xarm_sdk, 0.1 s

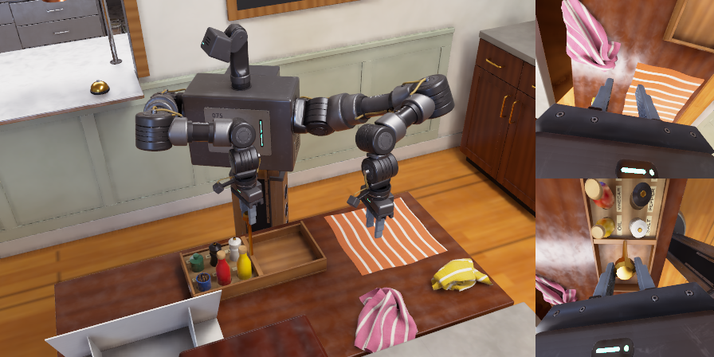R 361 74 212, 1 0 -100, -72 -70 -1, 33. L 401 451 242, 0 0 -100, -87 -49 0, 40. Base. Camera 1634 423 1272, -80 -18 -57, -19 98 -4
right.set_servo_cartesian([361.0, 74.5, 212.2, -179.7, -0.2, -45.8])
right.set_gripper_position(257)
left.set_servo_cartesian([400.7, 450.7, 241.9, 179.8, -0.1, -60.5])
left.set_gripper_position(308)
base.move(0.0, 0.0, 0.0)

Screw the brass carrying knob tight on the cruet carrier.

right.set_servo_cartesian([361.3, 74.5, 212.4, -179.8, 0.0, -67.5])
right.set_gripper_position(221)
left.set_servo_cartesian([400.6, 450.4, 242.0, 179.8, -0.1, -60.5])
